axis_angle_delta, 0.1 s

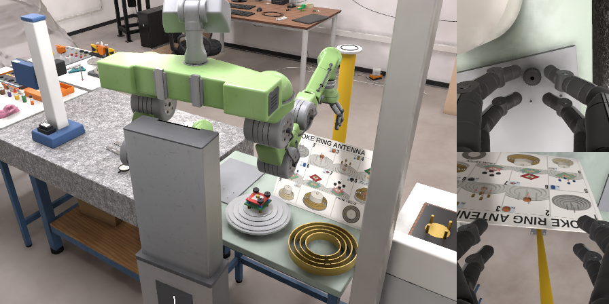R 590 -213 344, 0 0 -100, 0 100 0, 100, tips 18 -58 146, 18 58 147, -18 58 147, -18 -58 147. L 397 224 50, 0 0 -100, 37 93 0, 24, tips 19 19 147, 18 -20 146, -18 -21 146, -18 20 146. Base. Camera -971 -641 1139, 76 41 -50, 47 -88 -2

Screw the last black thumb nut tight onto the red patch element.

right position: 0.0 0.0 0.0; rotation: -0.44 -0.79 -0.43 0.1; gripper: 10.0; thumb: 0.0 0.0 0.1; index: 0.0 0.0 0.0; middle: 0.0 0.0 0.0; ring: 0.0 0.0 0.0
left position: 0.0 0.0 -1.7; gripper: 1.7; thumb: 0.0 -0.2 0.0; index: 0.0 0.4 0.0; middle: 0.0 0.4 0.0; ring: 0.0 -0.4 0.0
base: 0.0 0.0 0.0
